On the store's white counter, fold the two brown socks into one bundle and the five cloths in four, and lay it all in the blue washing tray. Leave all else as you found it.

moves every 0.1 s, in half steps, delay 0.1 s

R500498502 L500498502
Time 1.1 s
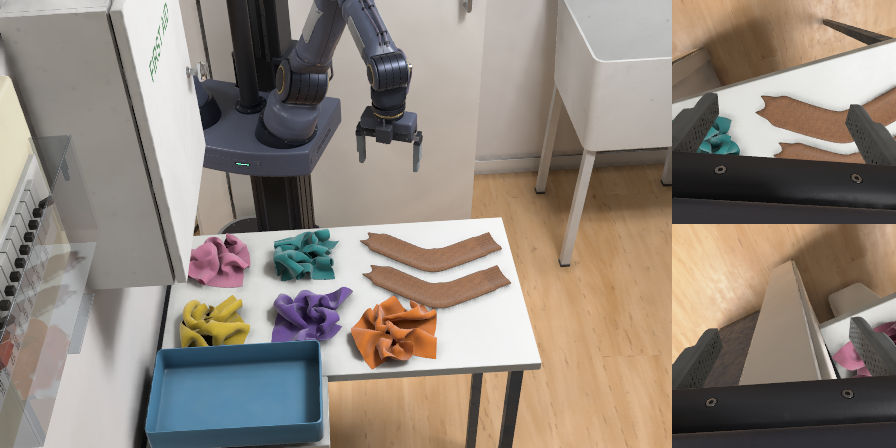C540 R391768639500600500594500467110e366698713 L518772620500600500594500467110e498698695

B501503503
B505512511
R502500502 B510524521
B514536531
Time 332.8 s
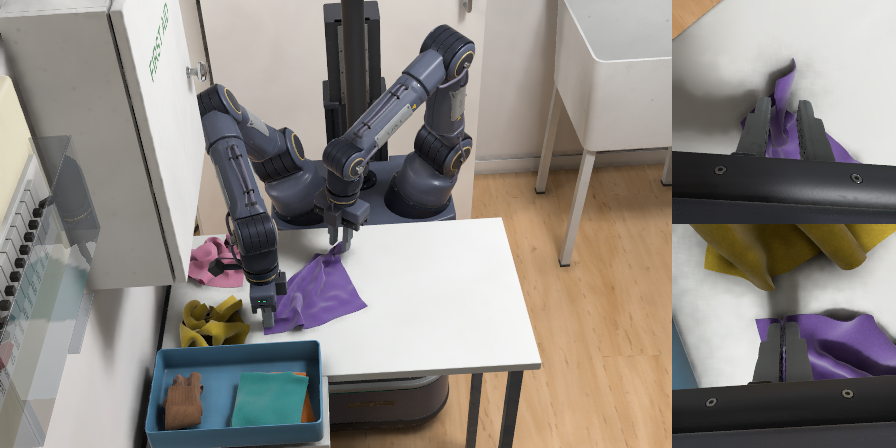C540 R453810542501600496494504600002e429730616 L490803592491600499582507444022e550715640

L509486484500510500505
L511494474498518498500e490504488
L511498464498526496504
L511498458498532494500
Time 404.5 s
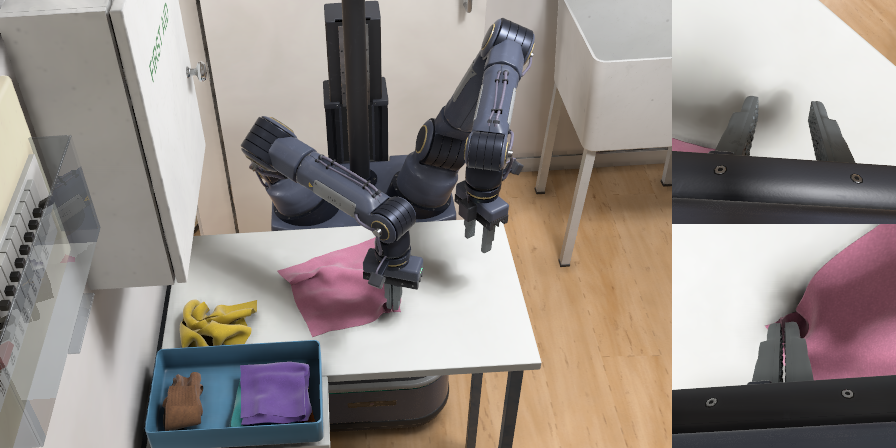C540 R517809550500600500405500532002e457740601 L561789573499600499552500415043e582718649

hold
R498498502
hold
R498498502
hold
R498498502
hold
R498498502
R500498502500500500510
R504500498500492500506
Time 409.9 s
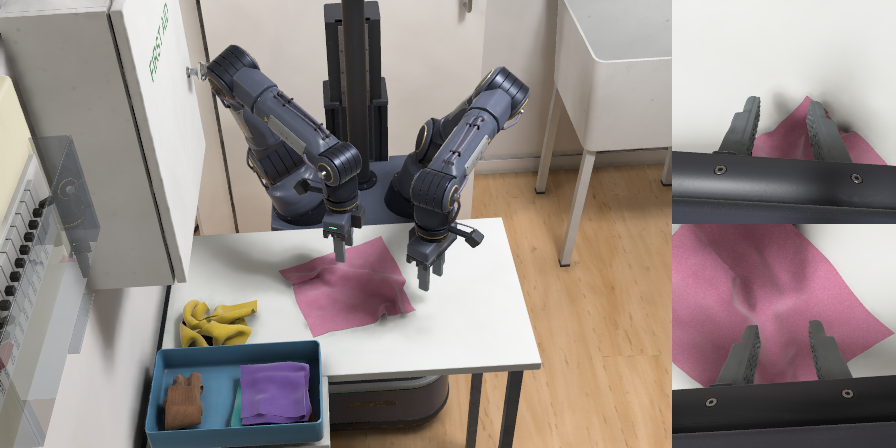C540 R492797579500600499535500594041e439718633 L534794552500600500437500422040e575729620

R489502518500536500500 L458508489500528500500
R489504518500536500500 L456508491500528500500
R489504518500534500500 L456508491500526500500
R489502516500534500500 L456508491498526500500
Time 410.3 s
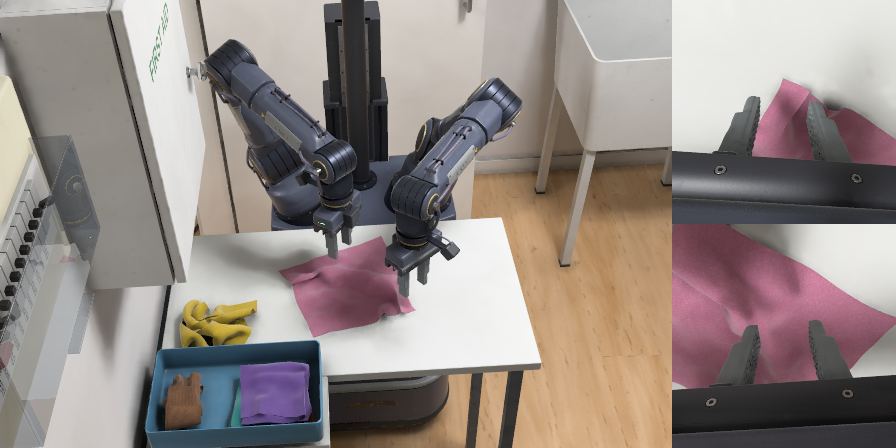C540 R490798583500600500558500582041e438717637 L526796549500600500423500437040e571732614

R489504516500534500500 L458508491498526500500
R491504516500532500500 L460508493500526500500
R491504516500528500500 L460506493500524500500
R492504514500528500500 L462506493500522500500
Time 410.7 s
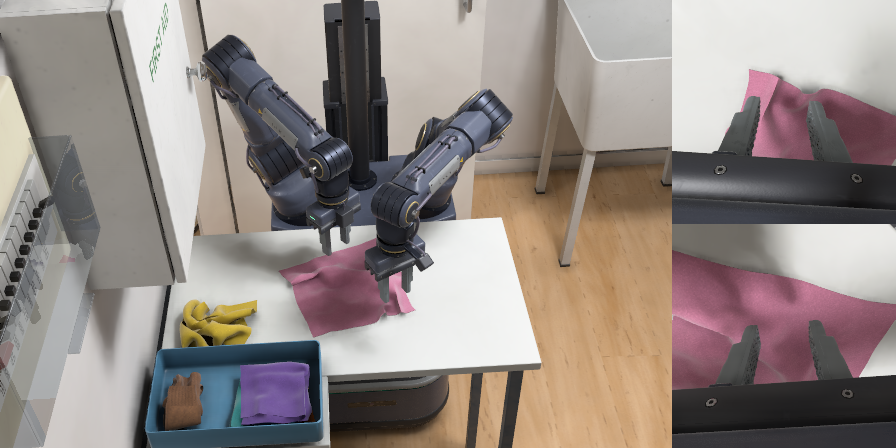C540 R488799586500600499576500565041e437716640 L517798547500600500412500453040e566736609

R492502512500528500500 L464506493500520500500
R494502512500524500500 L468506493498520500500
R496502512500522500500 L470506493498518500500
R496502512500520500500 L474504495500516502500
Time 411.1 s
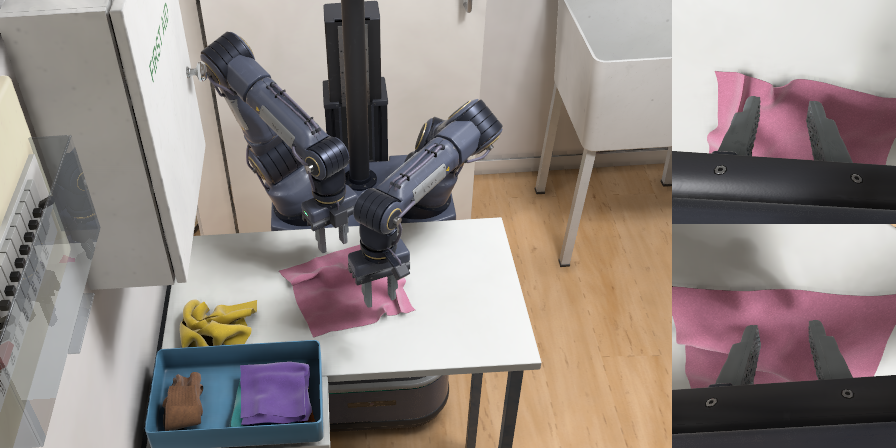C540 R486800588500600499587500549041e436715642 L509799545500600499406500467040e560739605

R494502510500518500500 L480504497500514502500
L488502500
R500498504500504500500
L500498500500500500500
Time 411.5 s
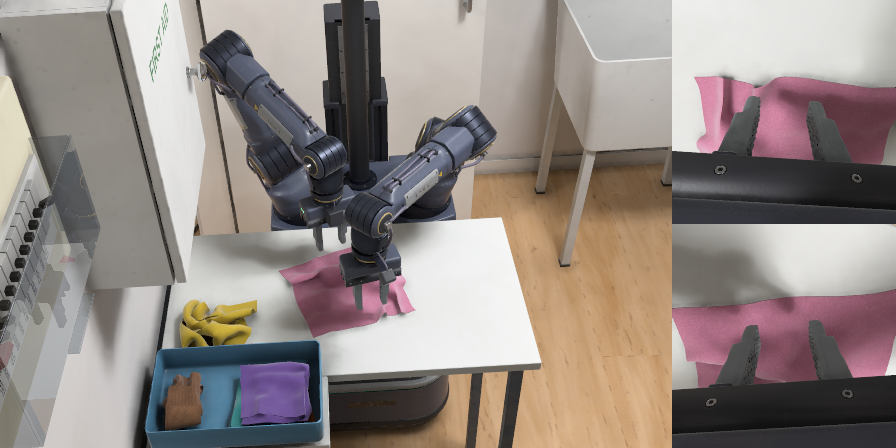C540 R485801589500600499592500540041e436715644 L505800544500600500403499474040e557741603

hold
L500498502
hold
R500500502
hold
R500502502
hold
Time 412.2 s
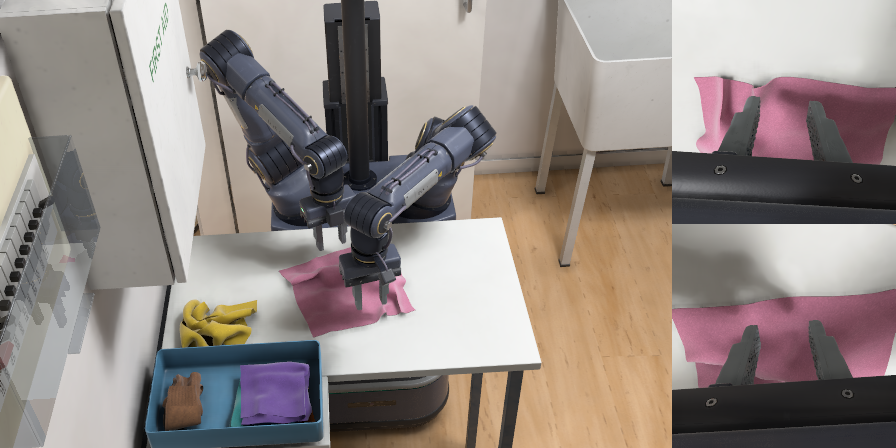C540 R485801589500600500592500540041e436715644 L505800544500600500403500474040e557741603

hold
R502498502
hold
R502500502 L498502502500500498492
R500504502 L494510500
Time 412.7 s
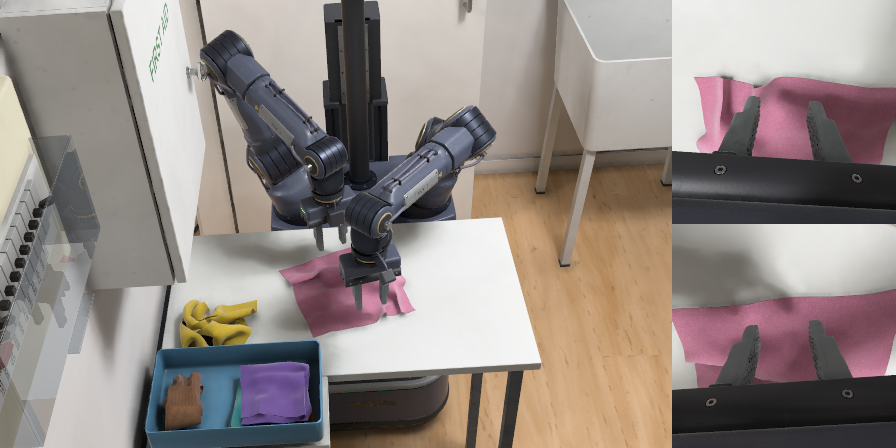C540 R486801589500600500592500540041e436715644 L505800544500600500403500474040e557741603

R500508504 L488518500500502496481
R502510504500498500500 L486524500500502494500
R502512504 L486524500500500496494
R502512504 L490522500500500498500
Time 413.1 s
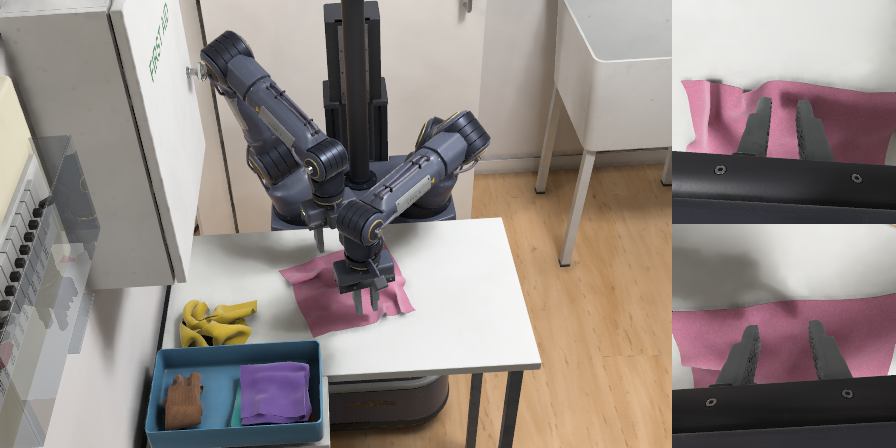C540 R486803590500600500592500540041e436715643 L503805544503600500403503475016e554743602

R502512504 L494520500500500498500
R502512502 L498518502
R500514502 L500516502
R500514502 L502512502
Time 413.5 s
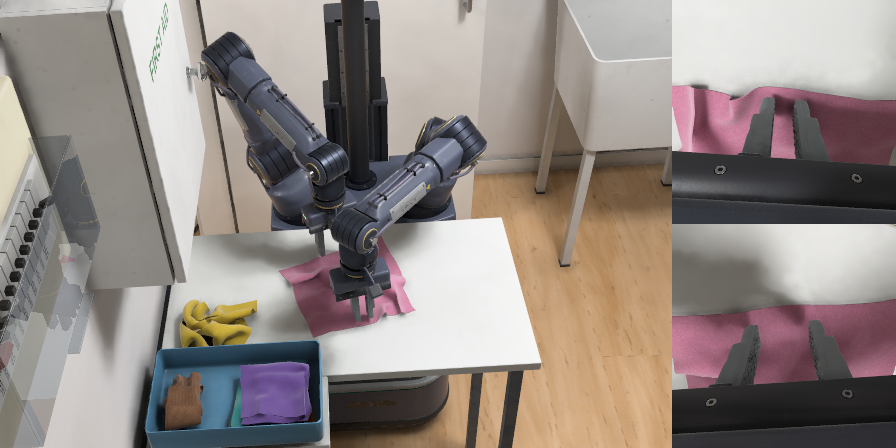C540 R486806590500600500592500540041e437715642 L501809543504600500403504475016e552744600

R500512502 L502506502500500500505
R500510502 L504502502
R500508502 L506500504500500500513
R502506502 L508498504
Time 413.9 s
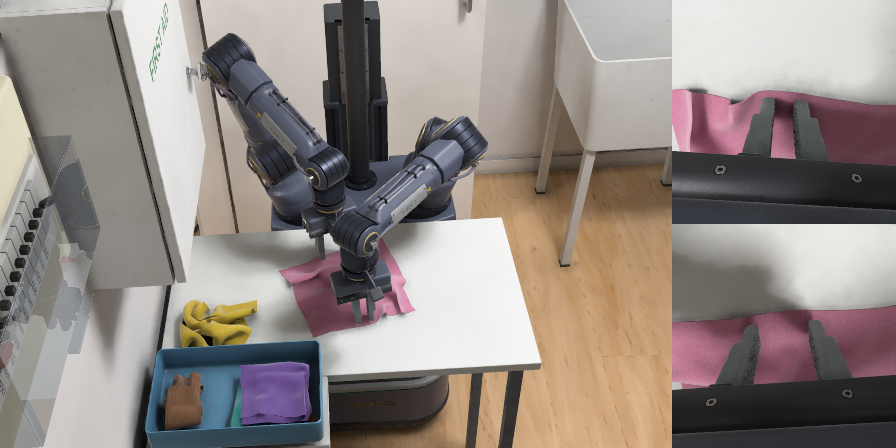C540 R486809590500600500592500540041e437715641 L502811543504600501403504475016e553745600

R502506502 L510498504500500500522
R500506502 L510498504
R500504502 L510498504500500500504
R500502502 L508496504
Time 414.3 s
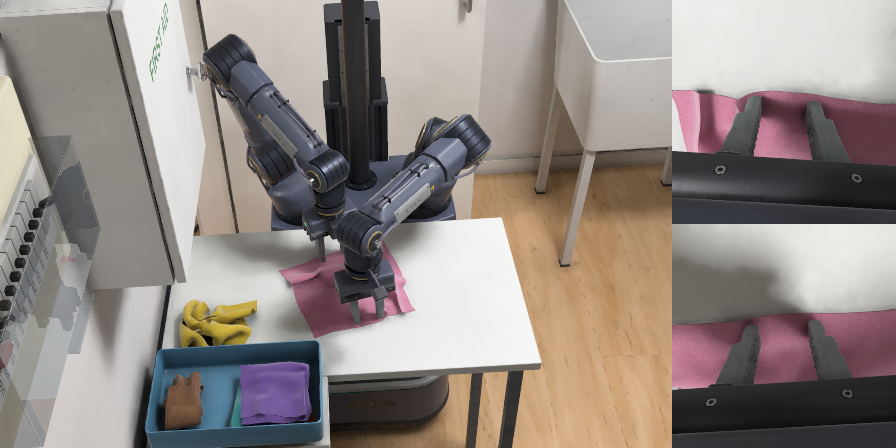C540 R486810590500600500591500540041e437716640 L504811544504600501403504475042e554744601

R500502500 L504498502500500502500
R500504500 L502500502500500504500
R502504502 L502502502498500504500
L500500502498500506500
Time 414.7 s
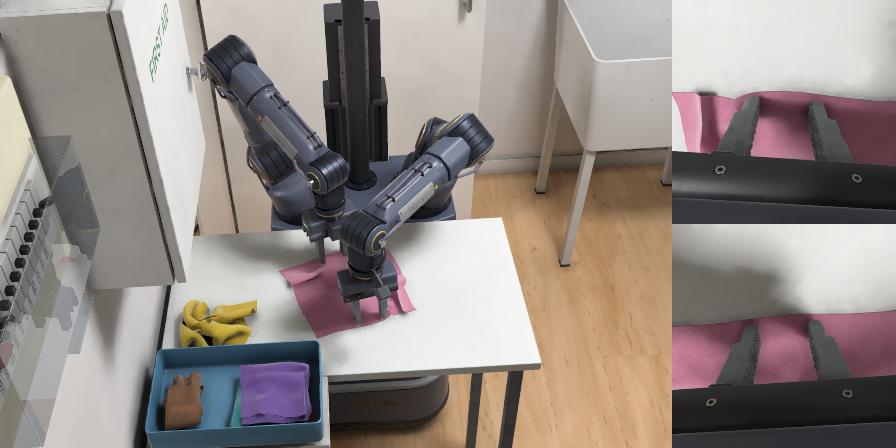C540 R486811590500600500592500540041e438716640 L505811544503600501403503475042e556744601

R502502502
hold
R500502502 L500500502
hold
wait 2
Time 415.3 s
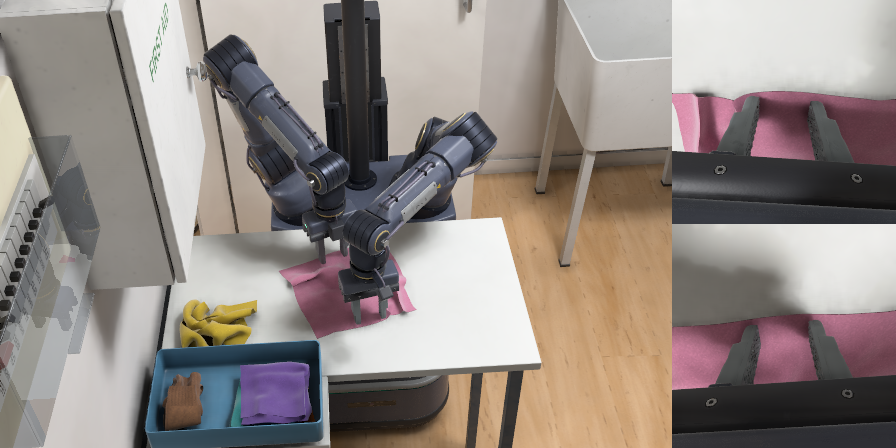C540 R486811590500600500591500540041e438716640 L505811544500600500403500475042e557743601

L502498502500500496500
L502498502502500492506
L502498502
L504500502500500498511
L508500504
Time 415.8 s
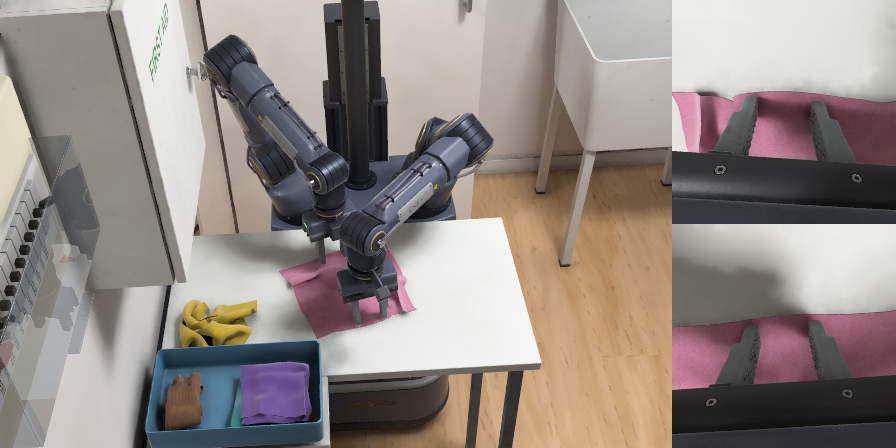C540 R486811590500600500591500540041e438716640 L505811544504600501403504475048e556744601

L508500504
L504500502500500502500
L502500502500500504500
L500500502498500506500
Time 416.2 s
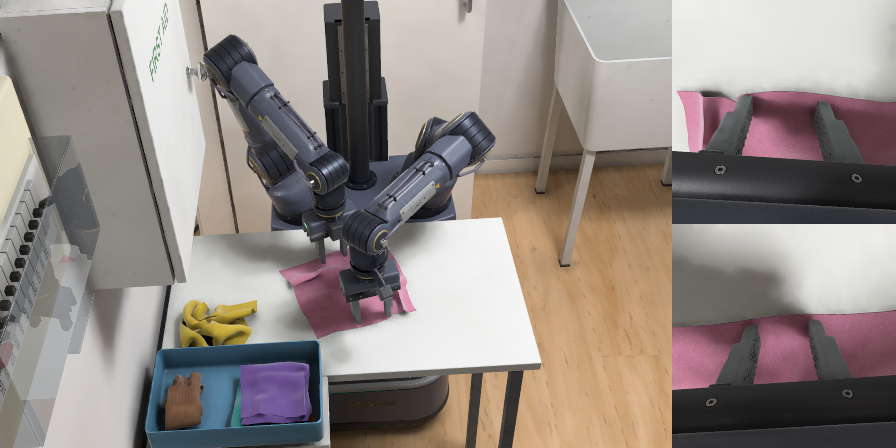C540 R486811590500600500591500540041e438716640 L506811544503600501403503475053e557743601

L500500502
L500500502500500504500
L500502502500500502500
hold
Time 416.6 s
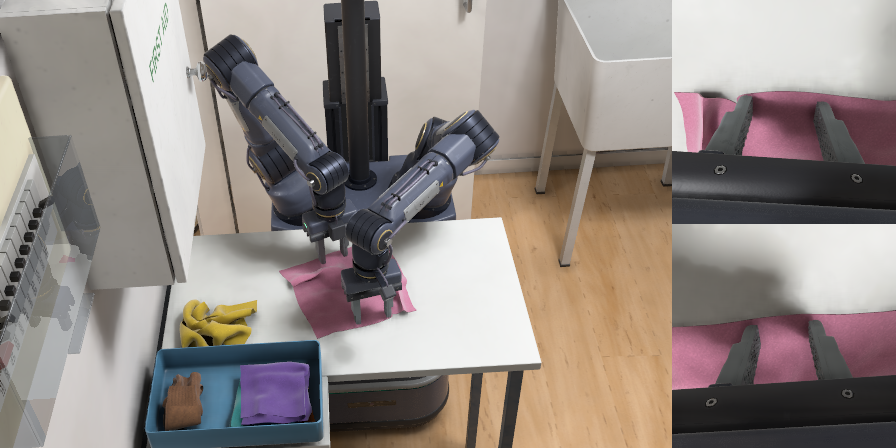C540 R486811590500600500591500540041e438716640 L506811545500600500403500475053e559743602

hold
R500502502500500500494 L500502502500500500493
hold
hold
L502502502500500500504
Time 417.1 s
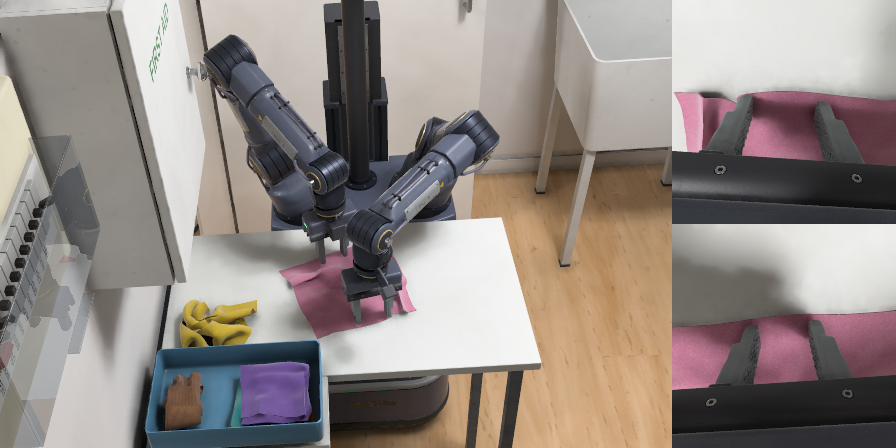C540 R486811590500600500591500540041e438716640 L506811545500600500403500475050e559743602

hold
L500502502500500502503
R500502502500500500497 L500502502500500502496
hold
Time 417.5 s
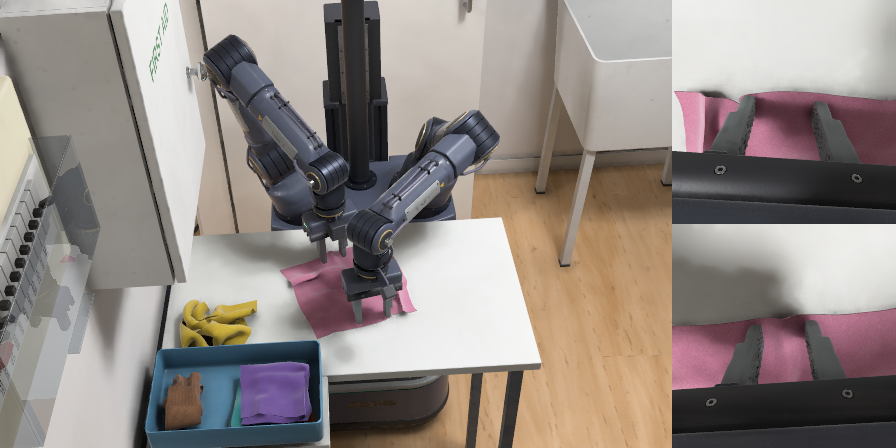C540 R486811590500600500591500540032e438716640 L506811545500600500403500475049e559743602

hold
hold
hold
hold
R500502502500500500497 L500502502500500500494
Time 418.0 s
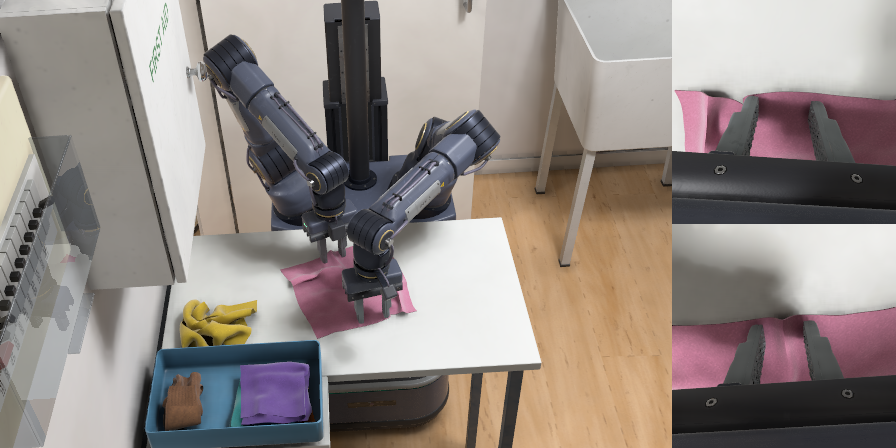C540 R486811590500600500592500540032e438716640 L506811545500600500403500475043e559743602

hold
hold
hold
hold
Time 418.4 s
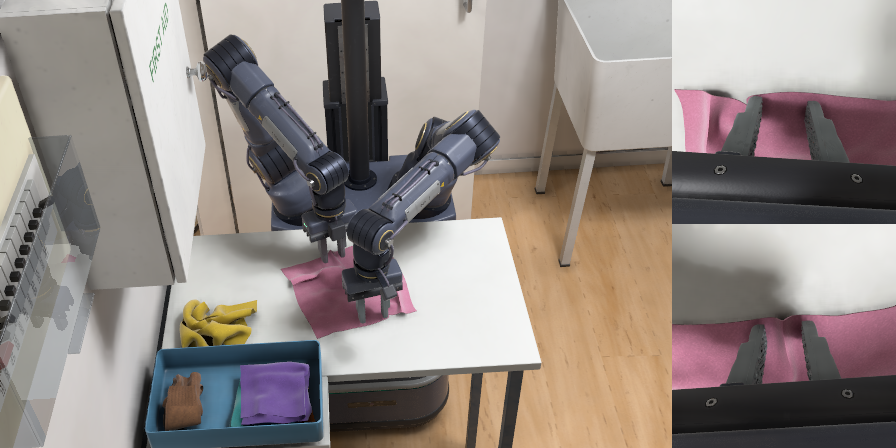C540 R486811590500600500592500540030e438716640 L506811545500600500403500475037e559743602

hold
R502502502500500500496 L498502500498500500496
hold
R500502502 L500502502
hold
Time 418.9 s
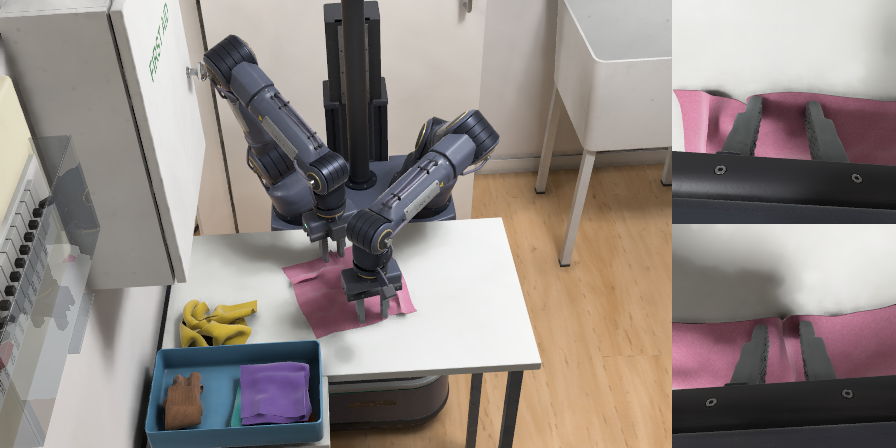C540 R486811590500600500592500540026e438716640 L506811544500600499403500475037e559743602

hold
hold
R500502502500500500497 L500502502500500502495
hold
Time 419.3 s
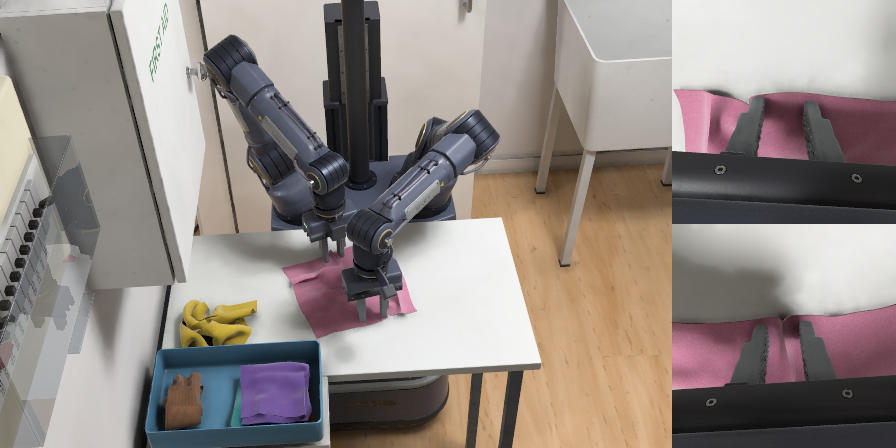C540 R486811590500600500592500540026e438716640 L506811545500600499403500475028e559743602

hold
hold
hold
hold
R500502502500500500496 L498502502500500500495
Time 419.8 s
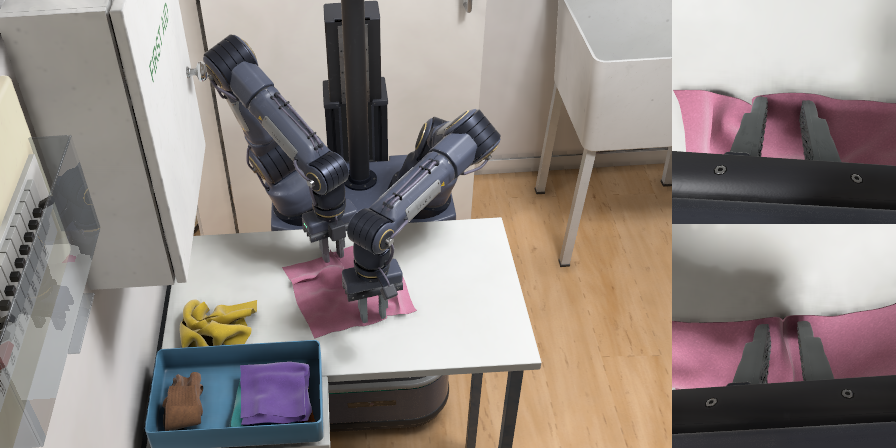C540 R486811590500600500592500540023e438716640 L506811545500600499403499475028e559743602

hold
hold
L500502502
hold
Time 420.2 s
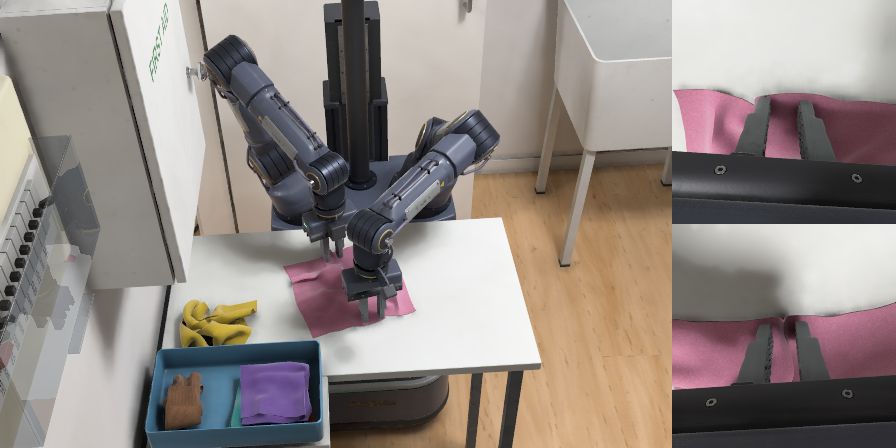C540 R486811590500600500592500540019e438716640 L506811544500600499403500475023e559743602

hold
R500504502500500500496 L500502502500500500496
hold
hold
hold
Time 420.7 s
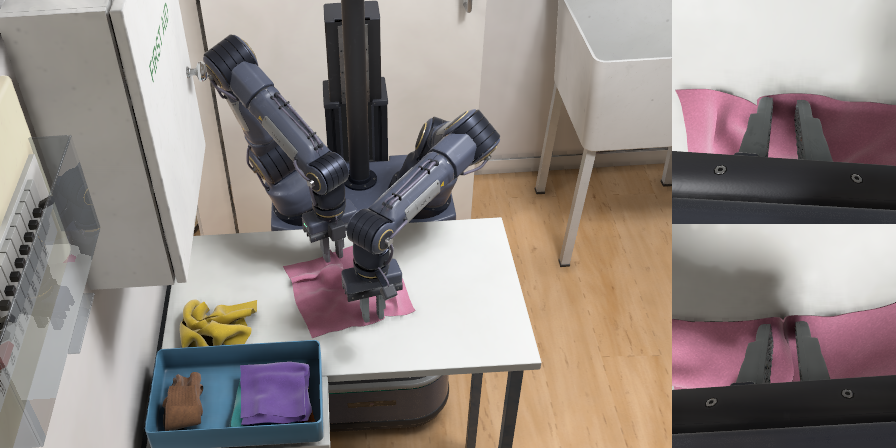C540 R486811590500600500592500540015e438716640 L506811545500600499403500475019e559743602

R500504502500500500496 L500502502500502500495
hold
hold
hold
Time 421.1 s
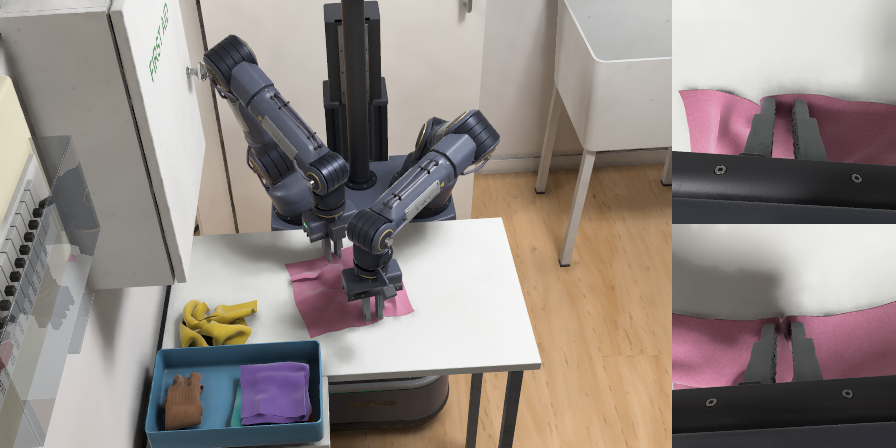C540 R486811590500600500592500540012e438716640 L506811545500600499403500476014e559743602

R500504502500500500497 L500502502500500500496
hold
hold
hold
R502504502500500500497 L500502502500500502497
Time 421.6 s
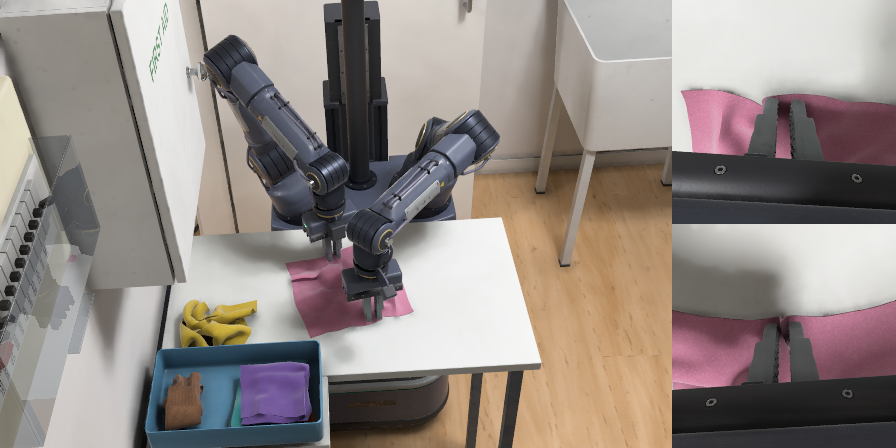C540 R486811590500600500592500540008e438716640 L506811545500600499403500475010e559743602

hold
R500504502500500500505 L498502502500500500504
hold
L500502502
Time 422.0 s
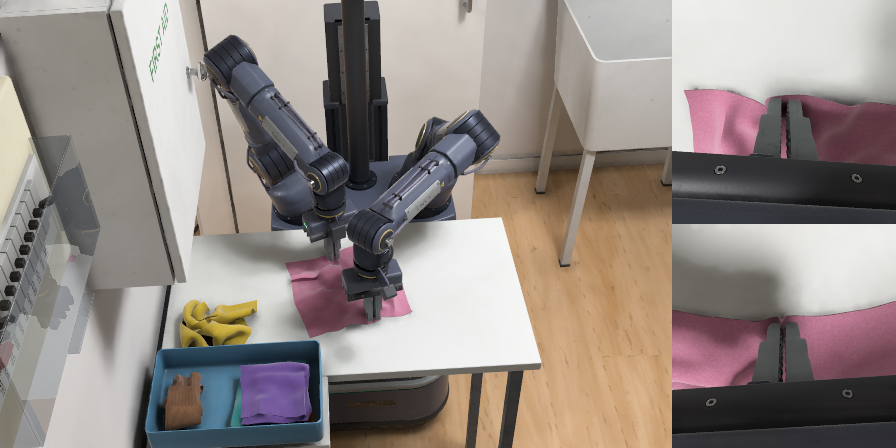C540 R486811590500600500592500540003e438716640 L506811545500600500403500475005e559743602

L502502502500500500497
R500498502 L500498502
hold
L500500502500500500508
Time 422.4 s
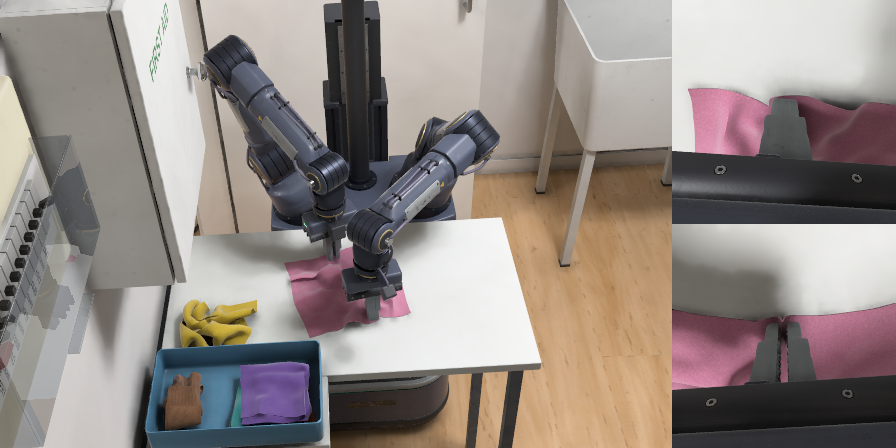C540 R486811590500600500592500540005e438716640 L506811545500600500403500475000e559743602

hold
hold
hold
hold
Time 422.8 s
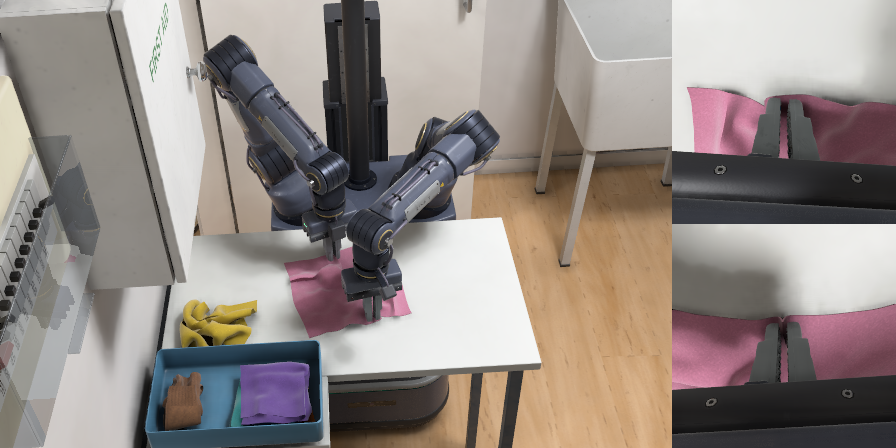C540 R486811590500600500592500540005e438716640 L506811545500600500403500475006e559743602

R500502502500500500495 L500494502
L500488502500500500508
R500502502 L500486502
R500504502 L500488502500500500518
L500490502
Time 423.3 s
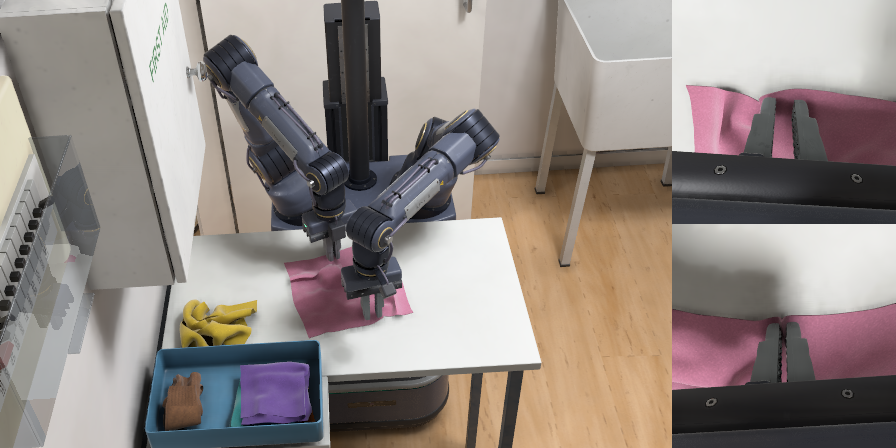C540 R486811590500600500592500540002e438716640 L506809545500600500403500475014e559742602

L502492502500502500528
L502494502
L502496502500502500522
L502496502
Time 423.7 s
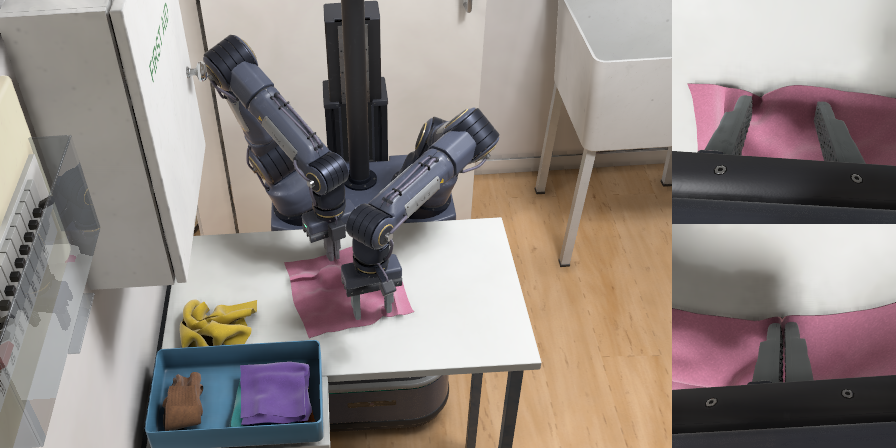C540 R486811590500600500592500540002e438716640 L506808545500600500403500476056e559742603

L502498504
L500502504
L500508502
L500514500
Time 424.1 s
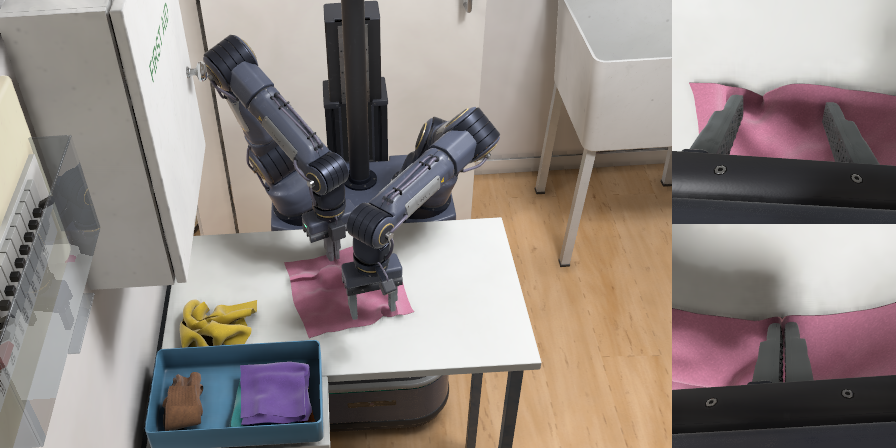C540 R486811590500600500592500540002e438716640 L506808545500600500403500477068e559742603

L502518500
L500516502
L500512502498502500505
L502506502
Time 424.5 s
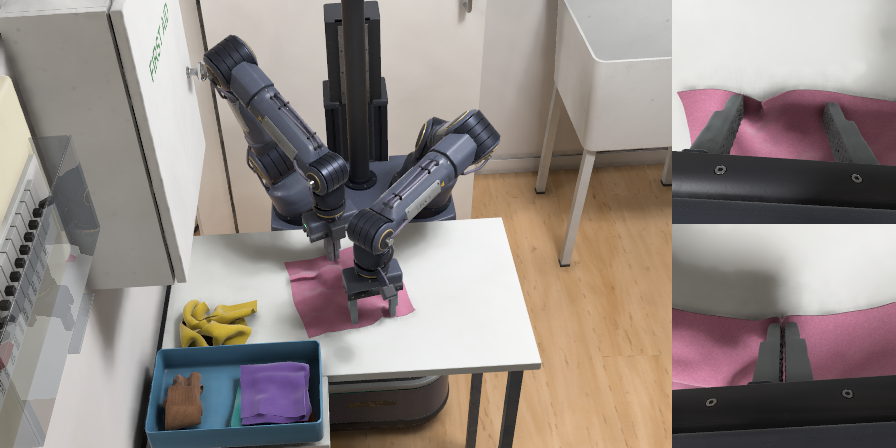C540 R486811590500600500592500540002e438716640 L506811545500600500403500477068e559743602

L506504504500500500514
L508504504
L510504504502500500509
L512504504
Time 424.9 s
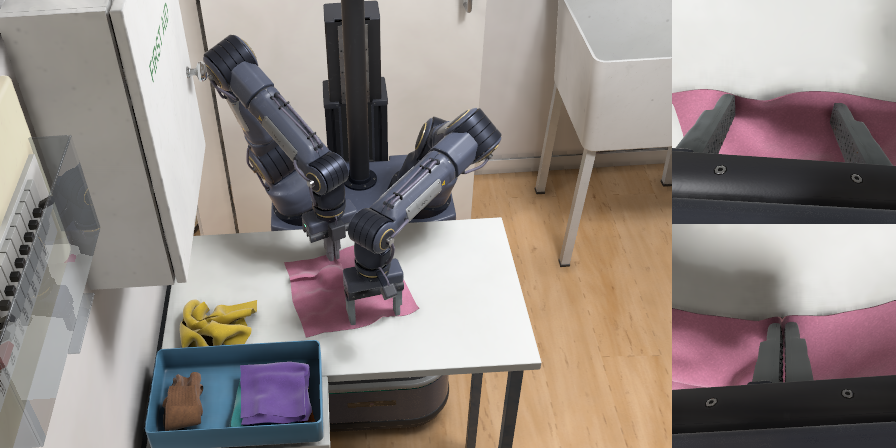C540 R486811590500600500592500540002e438716640 L507811545500600499403500477082e560742602

L512504504500500500507
L512504504
L510504504
hold
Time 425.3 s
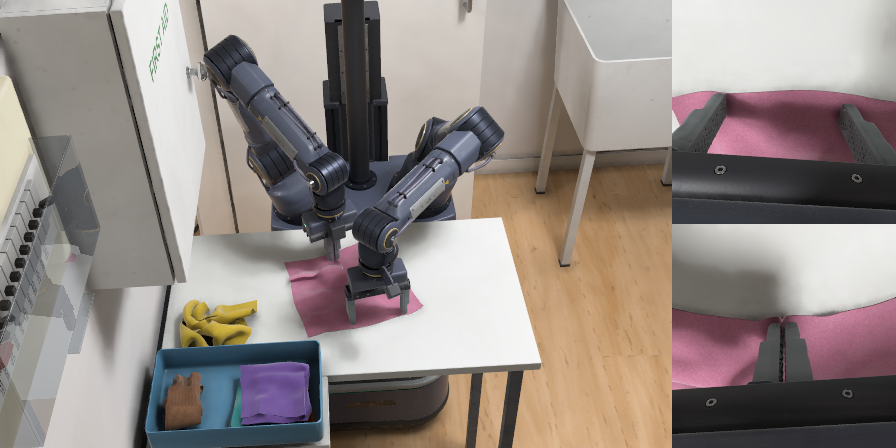C540 R486811590500600500592500540002e438716640 L509811546500600499403500477097e561742603

hold
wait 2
L502504502502500496500
L502502502502500494500
L502502502502500492500
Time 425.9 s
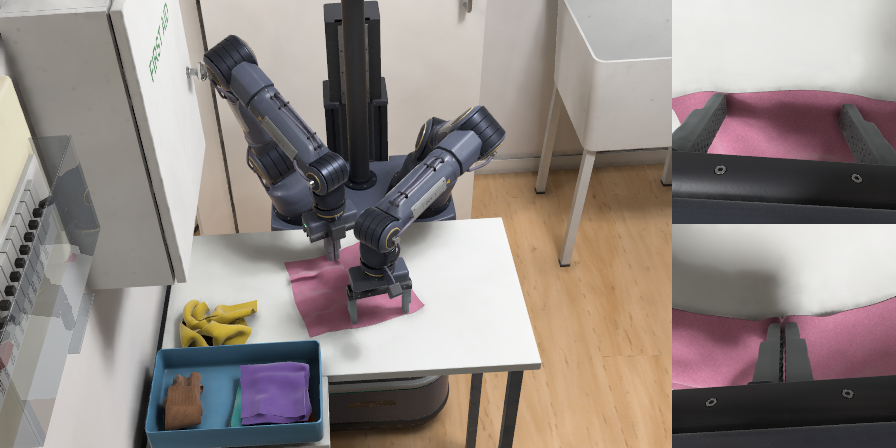C540 R486811590500600500592500540002e438716640 L510811546501600500403501477097e561742603

L500502502502500492490
L496502502
L492504500500500496490
L486506500500500498500
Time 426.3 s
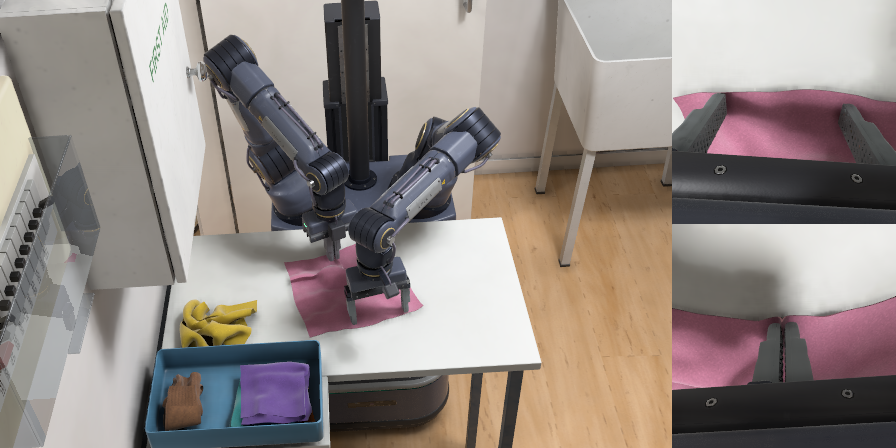C540 R486811590500600500592500540002e438716640 L509811546504600501403504477097e559742603

L482506499502500498460
L484506499502500498468
L486504500500500498473
L488504500
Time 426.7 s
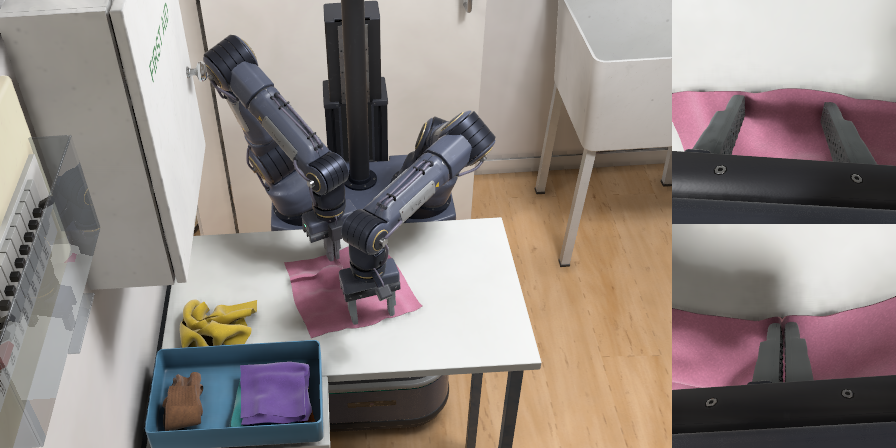C540 R486811590500600500592500540002e438716640 L506811545504600501403504477058e556743601

L490504500
L494506500500500500500
L498506502500500504500
L500506502500500506500
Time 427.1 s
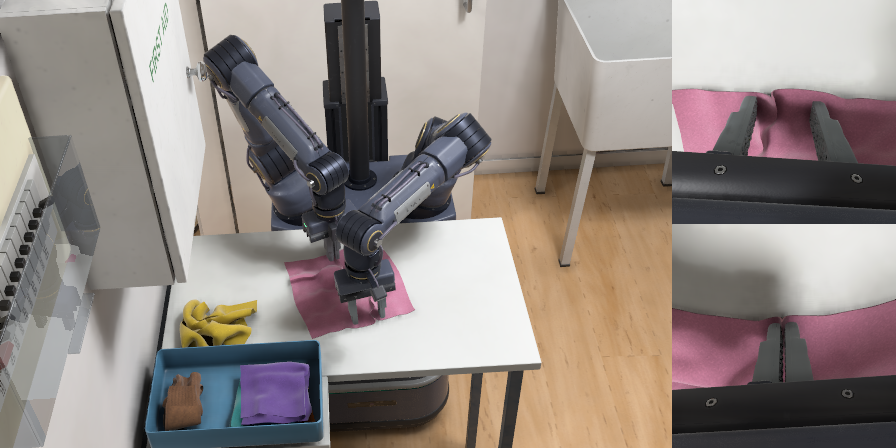C540 R486811590500600500592500540002e438716640 L504811544504600500403504477045e555744601

L500506502500500506500
hold
hold
hold
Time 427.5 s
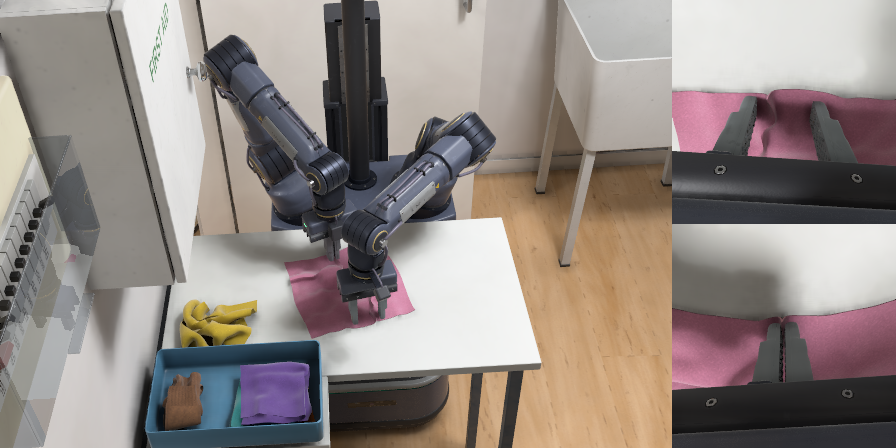C540 R486811590500600500592500540002e438716640 L504811544500600499403500477046e557743601

L500504502500500500494
hold
hold
hold
hold
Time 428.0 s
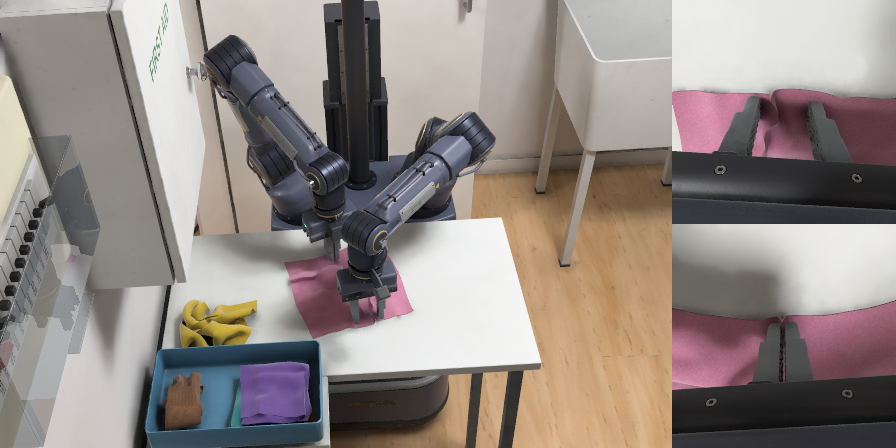C540 R486811590500600500592500540002e438716640 L504811544500600499403500477040e557743601

hold
L500504502500500500496
hold
L500504502500500500495
hold
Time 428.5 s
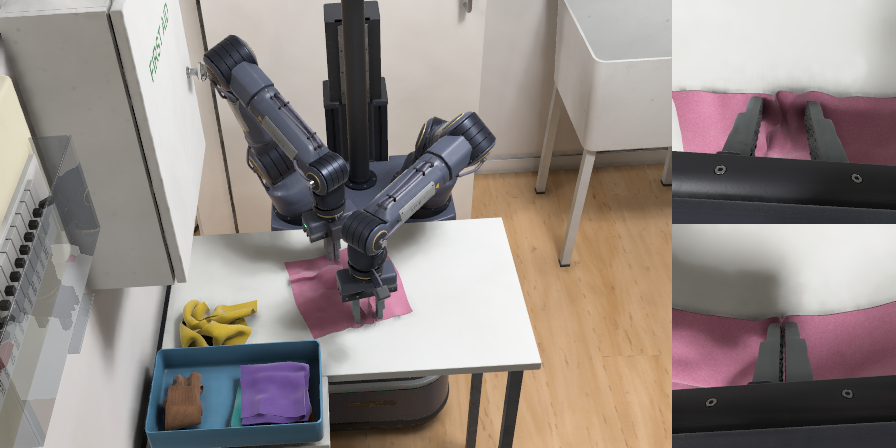C540 R486811590500600500592500540002e438716640 L504811544500600499403500477036e557743601

L500504502500500500496
hold
L500504504500500500495
hold
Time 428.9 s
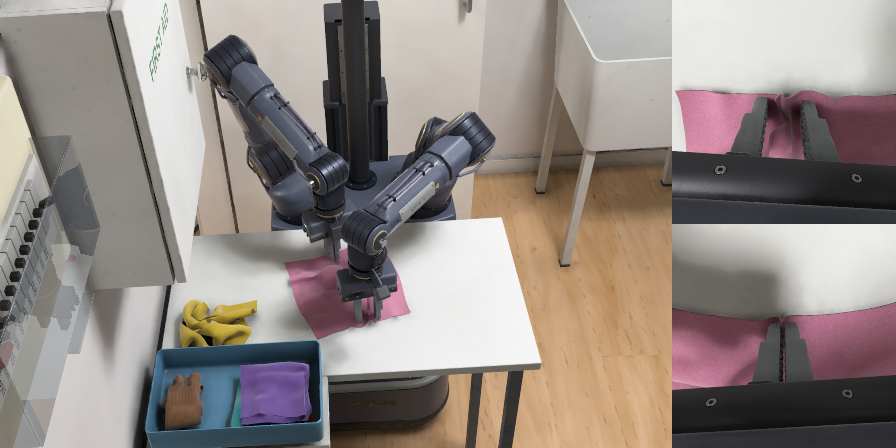C540 R486811590500600500592500540002e438716640 L504811544500600499403500477027e557743601

hold
L500504502502500500495
hold
hold
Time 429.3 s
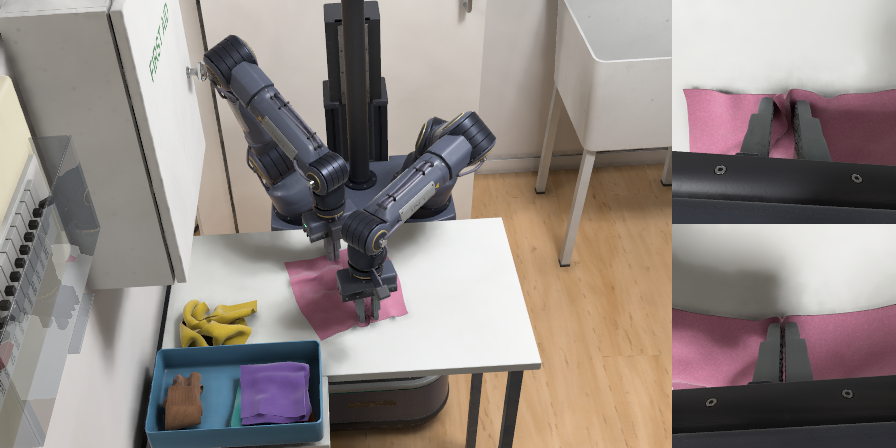C540 R486811590500600500592500540002e438716640 L504811544500600499403500477018e557743601

hold
L500506502500500500496
hold
hold
